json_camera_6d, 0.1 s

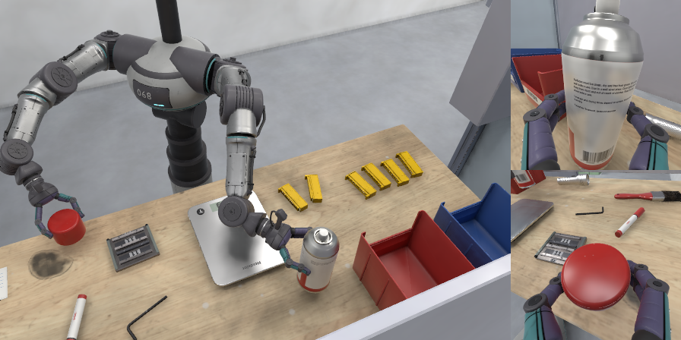R -399 112 864, 59 81 4, -69 53 -49, 58, tips 0 -35 96, 8 35 97, -8 35 97. L 109 159 767, 85 45 -28, -52 63 -58, 59, tips 0 36 96, 8 -34 97, -8 -34 97. Camera 785, 0 -68 -73
{"right": {"position": [-0.399, 0.112, 0.864], "rotation": [0.416, -0.266, -0.870, -0.692, 0.528, -0.492], "gripper": 0.058, "thumb": [0.000, -0.035, 0.096], "index": [0.008, 0.035, 0.097], "middle": [-0.008, 0.035, 0.097]}, "left": {"position": [0.109, 0.159, 0.767], "rotation": [0.083, -0.641, -0.763, -0.520, 0.625, -0.582], "gripper": 0.059, "thumb": [0.000, 0.036, 0.096], "index": [0.008, -0.034, 0.097], "middle": [-0.008, -0.034, 0.097]}}

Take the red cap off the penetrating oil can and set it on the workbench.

{"right": {"position": [-0.401, 0.131, 0.884], "rotation": [0.414, -0.264, -0.871, -0.696, 0.525, -0.490], "gripper": 0.044, "thumb": [0.000, 0.006, 0.082], "index": [0.008, -0.001, 0.088], "middle": [-0.008, -0.001, 0.088]}, "left": {"position": [0.146, 0.184, 0.765], "rotation": [0.085, -0.644, -0.760, -0.482, 0.641, -0.597], "gripper": 0.044, "thumb": [0.000, -0.006, 0.082], "index": [0.008, 0.000, 0.088], "middle": [-0.008, 0.001, 0.088]}}
